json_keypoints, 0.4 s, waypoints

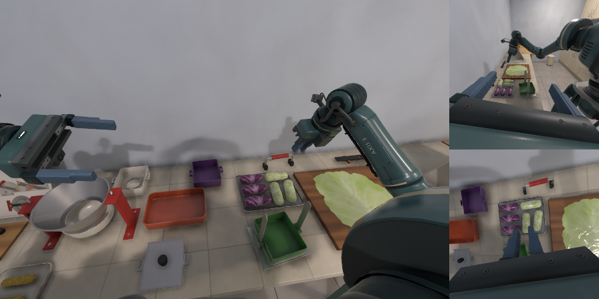R 429 -451 266, 39 -1 -92, -18 -98 -7, 18. L 451 59 417, -30 -94 -15, -92 33 -22, 110. Base. Head -25 38. Camera 108 -37 625, 71 -33 -62, -42 -91 0
{"right": {"points": [382.2, -449.9, 376.5, 431.9, -432.7, 267.0, 425.1, -469.5, 264.6]}, "left": {"points": [487.9, 172.1, 436.0, 391.8, 80.9, 403.2, 511.0, 37.7, 431.7]}, "base": [0.0, 0.0, 0.000], "head": [-0.438, 0.666]}

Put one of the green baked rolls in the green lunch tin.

{"right": {"points": [381.5, -449.3, 377.1, 431.5, -432.1, 267.7, 424.6, -468.9, 265.3]}, "left": {"points": [487.4, 172.7, 436.1, 391.3, 81.6, 403.4, 510.5, 38.3, 432.0]}, "base": [12.9, -17.0, 0.043]}
